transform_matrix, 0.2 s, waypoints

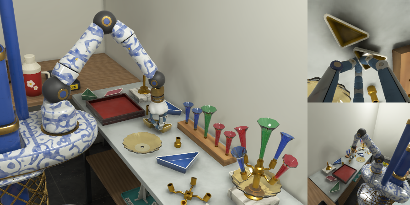R 497 -77 30, 11 3 -99, 71 -70 6, 0, tips 0 -6 146, 9 5 146, -6 3 145. Base. Camera -284 -1325 893, 46 77 -45, 87 -50 3
matrix: 0.695 0.710 0.115 0.497 0.711 -0.702 0.034 -0.077 0.105 0.058 -0.993 0.030; gripper: 0.000; thumb: 0.000 -0.006 0.146; index: 0.009 0.005 0.146; middle: -0.006 0.003 0.145
base: 0.000 0.000 0.000

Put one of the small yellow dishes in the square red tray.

matrix: 0.695 0.709 0.115 0.497 0.711 -0.703 0.034 -0.077 0.105 0.058 -0.993 0.067; gripper: 0.035; thumb: 0.000 0.019 0.127; index: -0.024 -0.014 0.117; middle: 0.024 -0.014 0.116
